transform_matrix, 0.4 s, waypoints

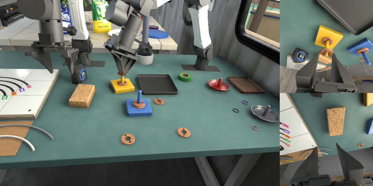R 384 -299 124, 23 1 -97, 0 100 1, 58. L 277 -108 76, 22 -37 -90, 88 48 2, 39. Camera 904 -108 391, -83 10 -55, 7 100 7
right matrix: -0.974 0.003 0.228 0.384 0.005 1.000 0.010 -0.299 -0.228 0.011 -0.974 0.124; gripper: 0.058
left matrix: -0.423 0.879 0.219 0.277 0.796 0.476 -0.373 -0.108 -0.432 0.016 -0.902 0.076; gripper: 0.039

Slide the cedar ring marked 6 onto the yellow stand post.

right matrix: -0.974 0.000 0.229 0.384 0.003 1.000 0.011 -0.298 -0.229 0.011 -0.973 0.124
left matrix: -0.419 0.879 0.227 0.278 0.789 0.477 -0.389 -0.110 -0.450 0.016 -0.893 0.056; gripper: 0.034
